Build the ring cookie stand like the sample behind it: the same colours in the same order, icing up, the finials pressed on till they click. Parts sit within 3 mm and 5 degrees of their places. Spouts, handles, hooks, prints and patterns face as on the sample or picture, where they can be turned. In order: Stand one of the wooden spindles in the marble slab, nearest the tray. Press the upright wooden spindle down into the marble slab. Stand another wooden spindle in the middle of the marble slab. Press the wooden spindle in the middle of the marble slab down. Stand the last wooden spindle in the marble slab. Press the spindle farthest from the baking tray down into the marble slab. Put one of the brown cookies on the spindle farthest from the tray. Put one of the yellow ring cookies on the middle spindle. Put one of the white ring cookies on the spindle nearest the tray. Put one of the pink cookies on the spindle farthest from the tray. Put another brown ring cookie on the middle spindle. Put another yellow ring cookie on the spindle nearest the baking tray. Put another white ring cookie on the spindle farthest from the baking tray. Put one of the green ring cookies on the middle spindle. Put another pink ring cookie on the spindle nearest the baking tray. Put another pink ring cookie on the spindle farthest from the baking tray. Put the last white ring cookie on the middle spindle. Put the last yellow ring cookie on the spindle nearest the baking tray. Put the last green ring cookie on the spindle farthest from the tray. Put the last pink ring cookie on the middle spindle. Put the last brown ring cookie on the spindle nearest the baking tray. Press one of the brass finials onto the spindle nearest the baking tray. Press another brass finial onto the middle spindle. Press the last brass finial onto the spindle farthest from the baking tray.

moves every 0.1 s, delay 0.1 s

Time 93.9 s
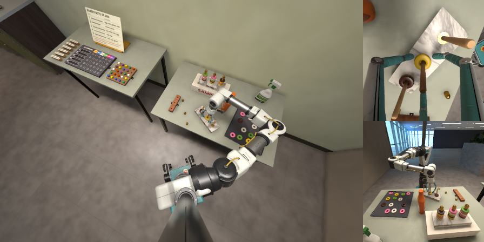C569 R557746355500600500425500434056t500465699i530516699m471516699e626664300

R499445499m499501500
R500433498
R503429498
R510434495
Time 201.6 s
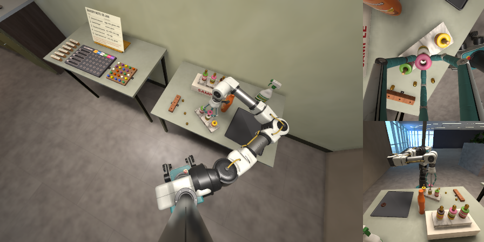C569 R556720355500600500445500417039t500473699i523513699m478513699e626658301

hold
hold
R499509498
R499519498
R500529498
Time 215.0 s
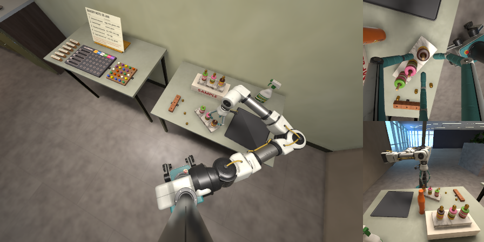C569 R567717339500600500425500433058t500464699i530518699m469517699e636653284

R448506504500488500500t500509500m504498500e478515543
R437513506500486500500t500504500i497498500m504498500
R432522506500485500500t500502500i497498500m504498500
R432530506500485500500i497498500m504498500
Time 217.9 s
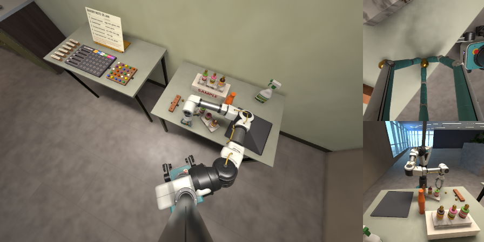C569 R512756345500600500461500408018t500488700i515509700m485509700e598680323

R511471498t500516494i479488492m521488492
R524457496
R537450495t500514495m521488492
R549447494
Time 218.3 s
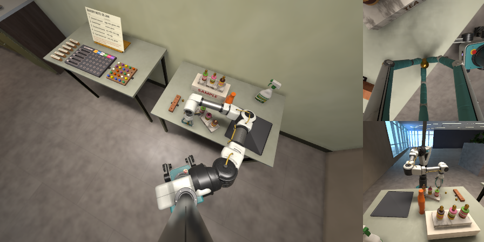C569 R515750344500600500461500408015t500490698i513508699m486508699e601677322

R556447493
R559447492
R560448492
R562450492
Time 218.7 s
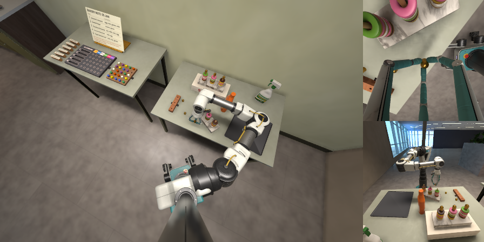C569 R530734343499600500461500408015t500490699i513508699m486508699e614668314

R563452492
R565457491
R565461491
R559467492i480490491m521488491
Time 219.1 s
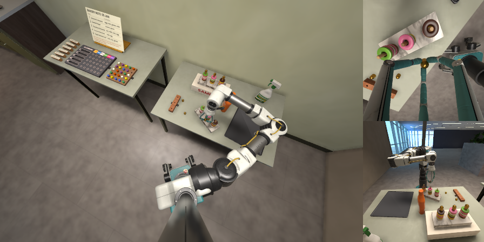C569 R549720341499600500461500408015t500490699i513508699m486508699e627660299

R549474493
R533483495
hold
R506495498
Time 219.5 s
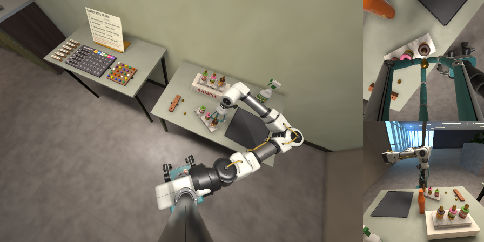C569 R565712339499600500461500408015t500490699i513508699m486508699e635653286

R501497499500500499500
hold
hold
R500509501t500513495i480490492m522489491
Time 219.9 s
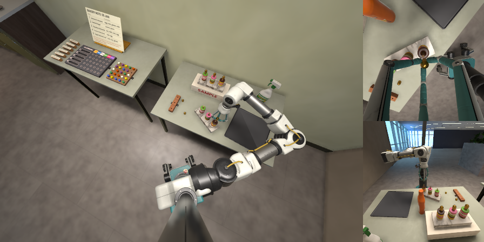C569 R567711339500600500461500408015t500490699i513508699m486508699e635653284

R502518502
R502525502
R501524501
R500520500
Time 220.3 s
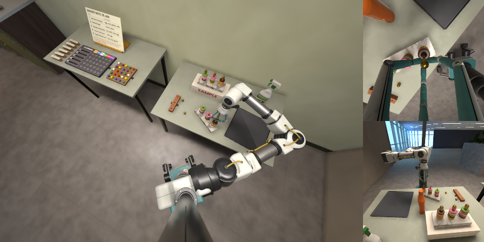C569 R568715340500600500461500408015t500490698i513508699m486508699e635653284

R499515499
R499512499
R499510498
R499507499
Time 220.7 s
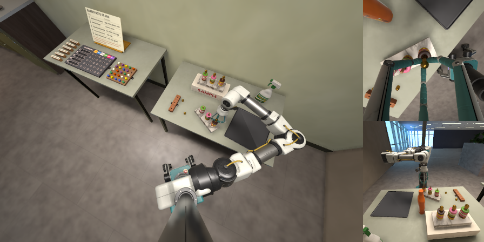C569 R568721340500600500461500408015t500490698i513508699m486508699e636654284

hold
R500501499m522490491
hold
hold
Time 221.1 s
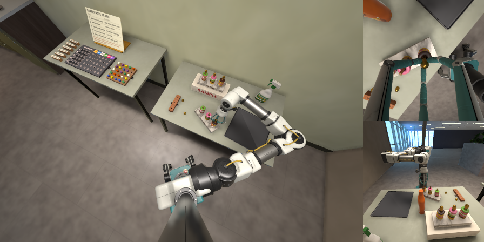C569 R568723340500600500461500408015t500490698i512508699m486508699e636654283

R499503498
R499508498
R499512499
R499512499
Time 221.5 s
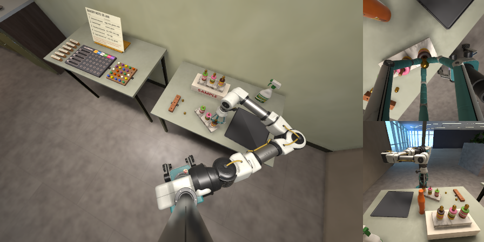C569 R568724340500600500461500408015t500490698i512508699m486509699e636654283

R500510499
R500508499t499512496
R500504499t500514495i482488493m519488493
R500500499
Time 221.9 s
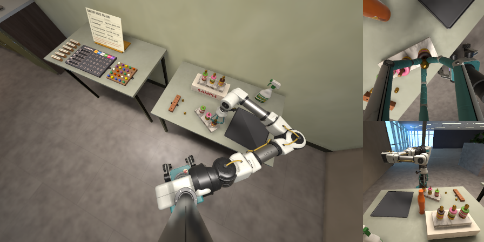C568 R568725341500600500461500408014t500490698i512508698m486509698e636654284

R500499499
hold
hold
hold
Rt500511497i486492495m515491495
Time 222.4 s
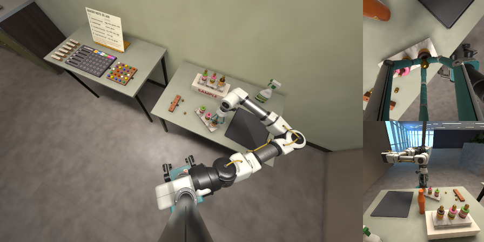C569 R568725340500600500461500408014t500490698i513508698m486509698e636654284

R500499499t500504499i495497499m505497499
Rt500499500i501500500m499500500
Rt500499500i501500500m499501500
Rt500498500i501500500m499501500
Rt500498500i502501500m499501500
R499497498t500492500i505503500m496502500
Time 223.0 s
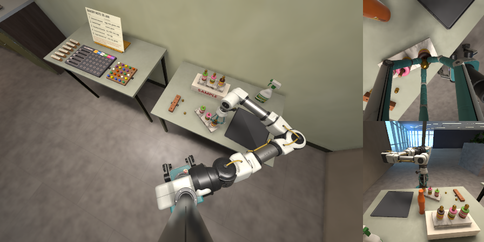C569 R568725340500600500461500408019t500488698i514508699m483510699e636654283

R499494498t500488500i508504500m491505500
R498481499t500489501m493503500
R495468501m497501500
R485462506m501499500
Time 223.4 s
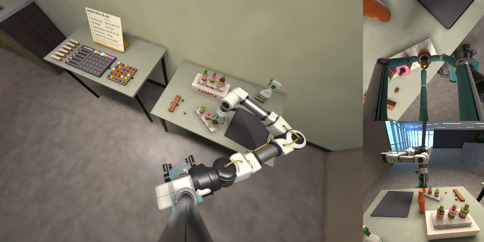C569 R568724340500600500461500408038t500476699i521512699m476514699e636654283

R473466512
R456481520e475512547
R443497527e465515558
R435510531t500499500
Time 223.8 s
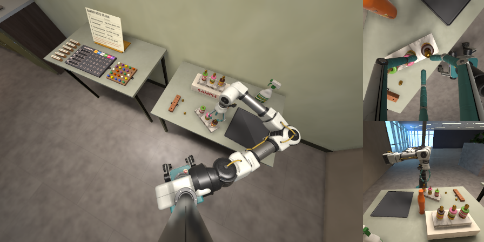C569 R562714343500600500461500408039t500474699i522513699m477514699e632656291

R432518533
R432525532
R434530531
R436537530
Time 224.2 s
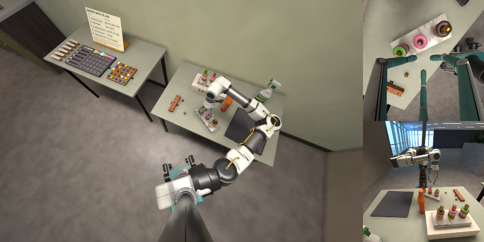C569 R543718353500600499461499408040t500474699i522513699m477514699e618661310

R438541529
R440546528
R443548527
R448549524
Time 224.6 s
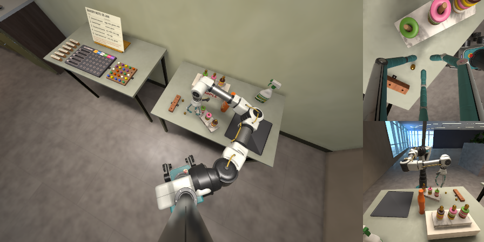C569 R524730362501600499461499408040t500473699i522513699m477514699e602669323

R455547521
R468541514
R480533508
R490521503
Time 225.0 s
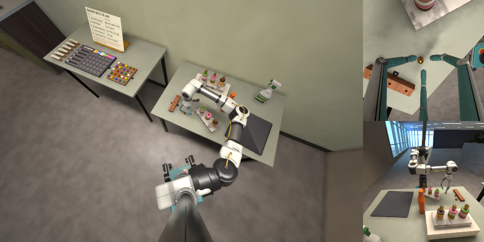C569 R510745369501600499460499408040t500473699i522513699m477514699e589676330

hold
hold
hold
hold
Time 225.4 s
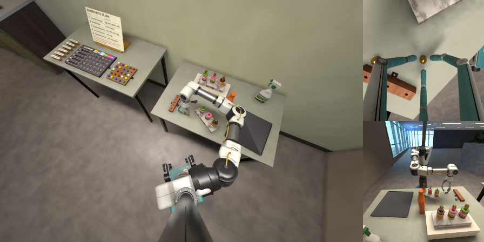C569 R508751371500600499461500408040t500473699i522513699m477514699e587678330

R500499499
R500500499t500503500i498499500m502499500
R500507499t500505500i496498500m503498500
R500514500m503498500
R500516499t500505500i497498500m503498500
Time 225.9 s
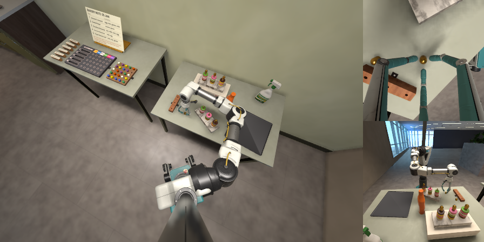C569 R508752371500600500461500408034t500477699i520511699m479512699e587678330

R499513499t500505500i497498500m503498500
R499508499t500505500i497498500m503498500
R499503499t500505500i497498500m503498500
Rt500505500i497498500m503498500
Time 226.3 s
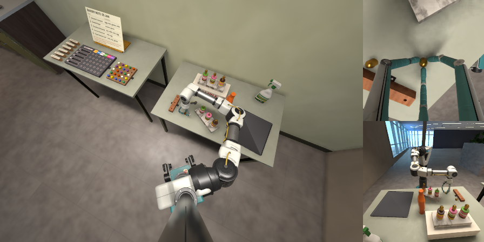C569 R508756371500600500461500408025t500483699i516509699m482510699e586680329

Rt500505500i497498500m503498500
Rt500501500i496498500m503498500
R500496499t500503499i497499499
R504485498t500509497i490494496m510494496
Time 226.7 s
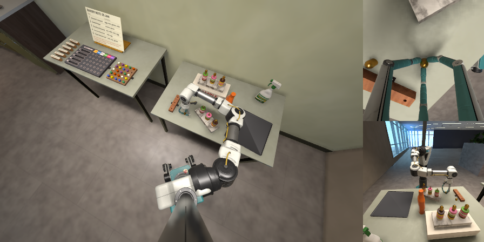C569 R508756371500600500461500408019t500486700i514508700m485509699e586680329

R509470496t500515494i483490493m518490493
R519454493t500516493i480488491m521489491
R529444489t500515494
R537439487t500513495m520488491e536471488
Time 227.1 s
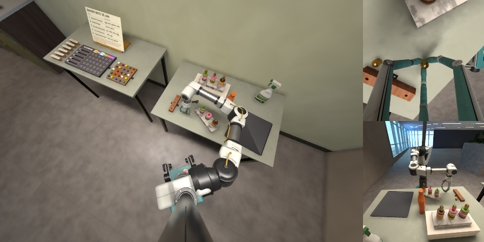C569 R511748370500600500461500408015t500490698i513508699m486509699e589678329

R543438485i481489492
R546440484m520487492
R549442483
R553447482
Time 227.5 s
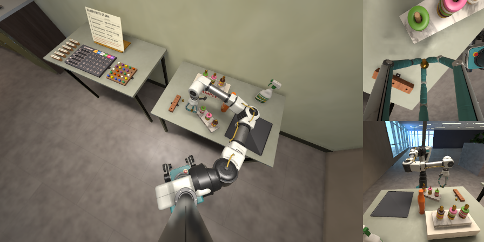C569 R524729366500600500461500408015t500490698i513507698m486508699e600669325

R558454480
R562462479
R564470478
R559476480
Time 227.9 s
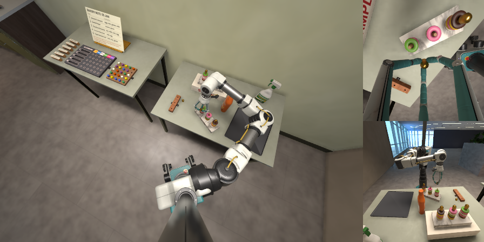C569 R541716360500600500461500408015t500489698i513507698m486508699e613662315

R549482483
R532488488
hold
hold
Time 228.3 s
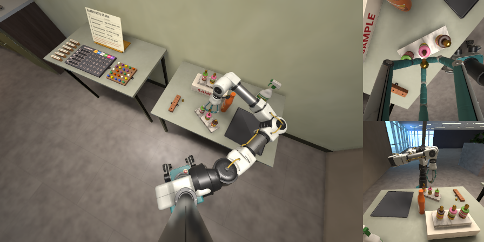C569 R555711356500600500461500408015t500489698i513507698m486508699e624658304

hold
hold
R501509500
R502518502
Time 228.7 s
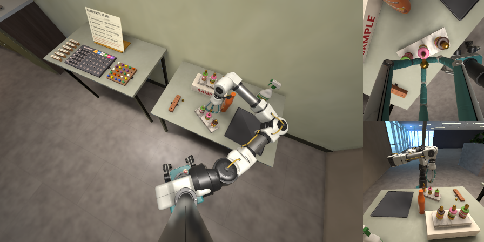C569 R556711355500600500461500408015t500489698i513507698m486508699e625658303

R502526502
R501526501
R500521499t500513496i480490492m520487491
R499515498
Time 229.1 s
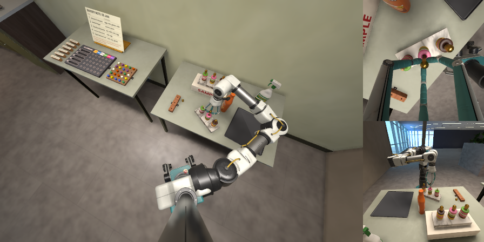C569 R557718356500600500461500408015t500489698i513507698m486508699e625659302

R499511499
R499510499
hold
hold
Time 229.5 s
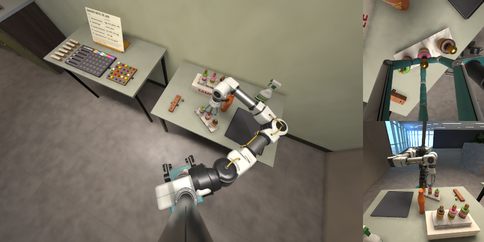C569 R557722356500600500461500408015t500489698i512508698m485507699e626660301

Ri482490492m521489491
hold
hold
R499503499
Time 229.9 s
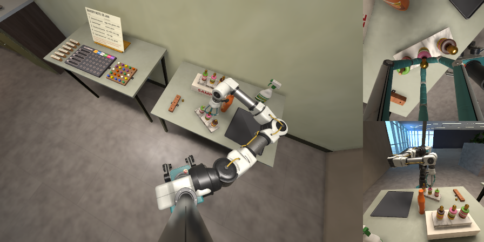C569 R557723356500600500461500408015t500489698i512508698m486508699e626660301

R499508499
R500512499
R500513499
hold
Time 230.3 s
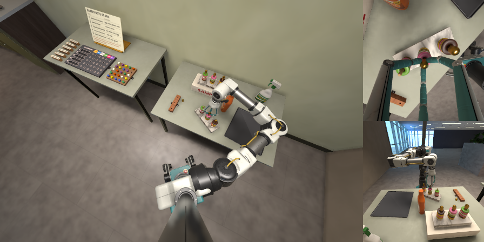C569 R557725357500600500461500408014t500489698i512507698m486508698e626661301

hold
R500504499
R500500499t500514494i482489493m519489493
hold
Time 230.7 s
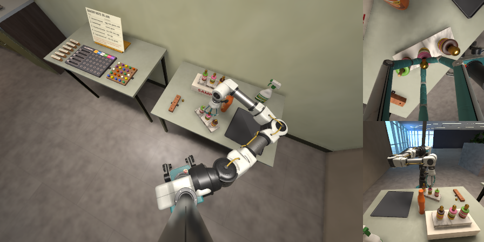C568 R557725357500600500461500408014t500489698i512507697m486508698e626661302

hold
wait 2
R499500498t500507498i491495497m510494497
Rt500499500i499500500m500500501
R499499499i501500500m499500500
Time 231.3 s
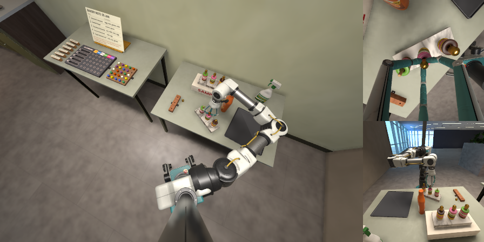C569 R557725357500600500461500408015t500489698i512507698m485508698e626661301

Rt500499500i501501500m499501500
Rt500498500i502501500m499501500
Rt500497500i502501500m498501500
R499498498t500490500i507504500m493504500
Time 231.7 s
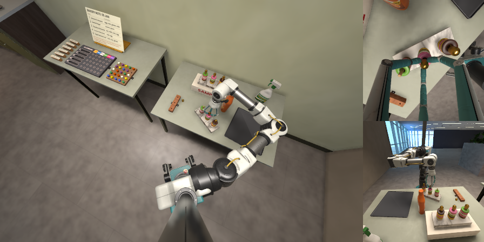C569 R557725356500600500461500408020t500486698i514509698m483509699e626661301

R499495498t500489501i507504501
R499482499m496502500
R498469500t500496501i503501501m500500501
R491462507500498500500e492492512
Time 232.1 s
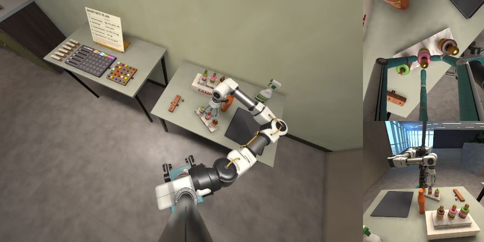C569 R557723356500600500461500408038t500475699i521513699m477513699e626661301

R481464515500495500500
R468478526500491500500
R457492536500488500500m500501500
R450505542500486500500
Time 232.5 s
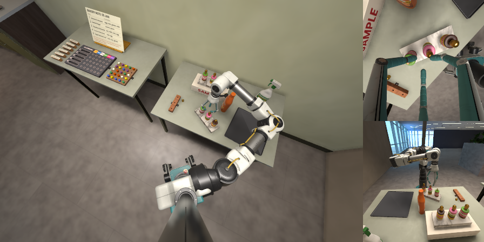C569 R551713361500600500466500406039t500474699i522513699m478513700e621659307

R446512546501486500500
R445518546501486500500
R446523545501486500500
R448530543501486500500
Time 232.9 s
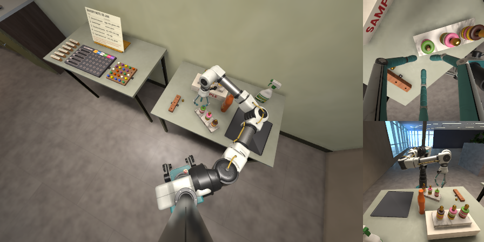C569 R536717375500600499480499402039t500474699i522513699m478513700e607662321

R450536542501486500500
R452539541501486500500
R452540541502487500500
R452541540501487500500
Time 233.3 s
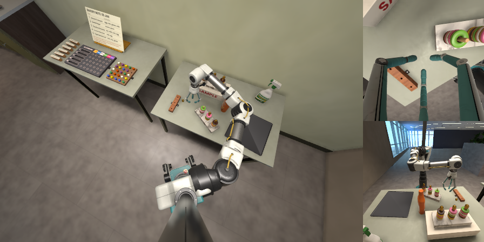C569 R521728388500600499494499400039t500474699i522513699m478513700e590666330

R453541539502488500500
R458541535501489500500
R465540529502491500500
R477535519501493500500
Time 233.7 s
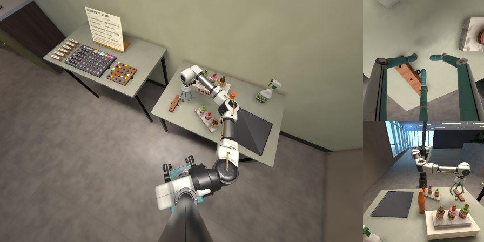C569 R508741400500600499507499400039t500474699i522513699m478513700e572670337

R486529511
R494518505
R497509501
hold
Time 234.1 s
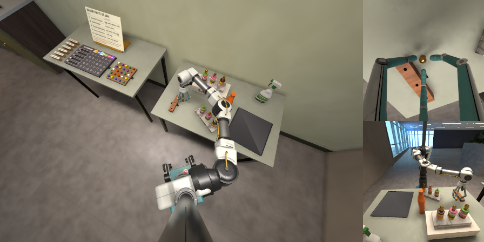C569 R503750404500600499512499401039t500474699i522513699m478513700e563673338

hold
hold
hold
R500507499t500504500i496498500m504497500
R500514499
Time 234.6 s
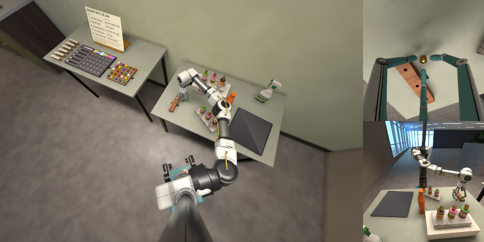C569 R503750405500600500512500401039t500474699i522513699m478513700e563674338

R500517499t500504500i496498500m504497500
R500513499t500504500i496498500m505497500
R500507499t500504500i496498500
Rt500504500i496498500m505497500
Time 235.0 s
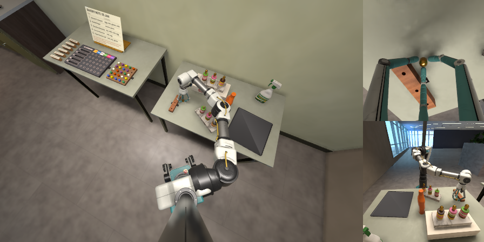C569 R503755405500600499512499401028t500479699i518510699m483510700e562676337

Rt500504500i496498500m505497500
Rt500504500i496498500m505497500
Rt500500501i499499500m502499499
R499496498t500506498i491495497m509495496
R499485498t500512495i484491493m516491493
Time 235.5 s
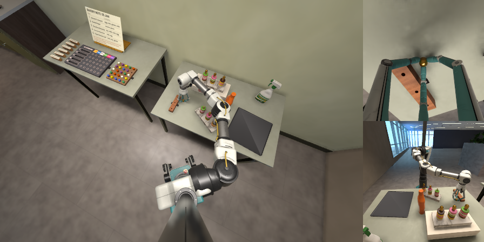C569 R503756405500600500512500401019t500483700i514508700m487507700e562676338

R501470498t500517493i479488491m520488491
R506456494t500515494m520488491
R513449489t500513495
R523450480t500513496
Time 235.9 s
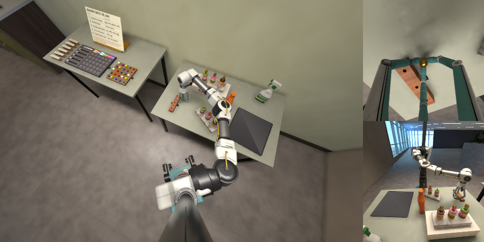C569 R504751404500600500512500401015t500486698i513508699m488507699e564673338

R533452473m521489491
R541457467
R546459463
R547461462
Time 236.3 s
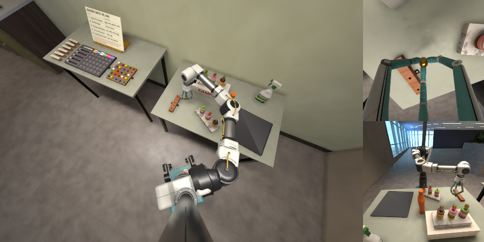C569 R512735398500600500512500401015t500486698i513507699m489506699e577668336

R548461462
R548462461
R548462461
R548464461
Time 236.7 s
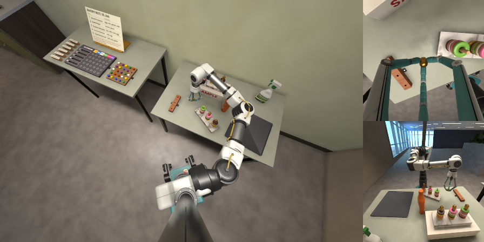C569 R525725388500600501512501401015t500485698i513507699m489506699e594664329

R547467462i480488491m520490492
R541472466
R534478472
R522485481
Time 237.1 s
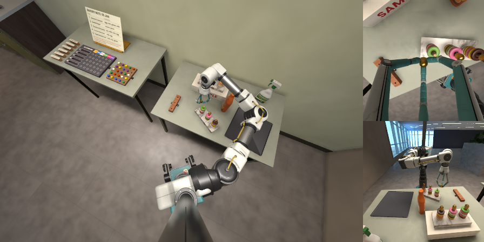C569 R541714376500600500512500401015t500486698i513507699m489506699e607661320

hold
hold
hold
hold
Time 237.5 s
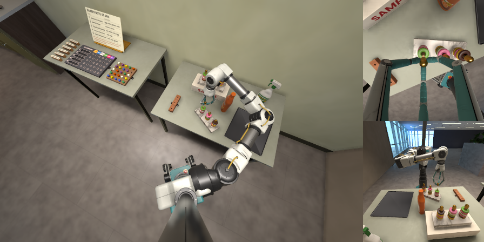C569 R546711372500600500512500401015t500486698i513507699m489506699e612659316

R499508499
R498517499
R498524499
R499525498
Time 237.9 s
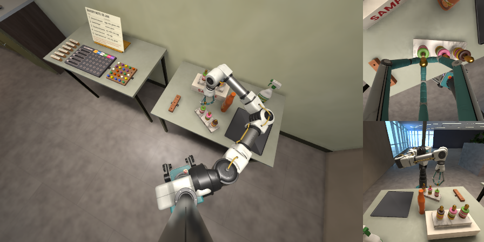C569 R546712372500600500512500401015t500486698i513507699m489506699e612660316

R499520498
R499516498
R499512499
R499510499
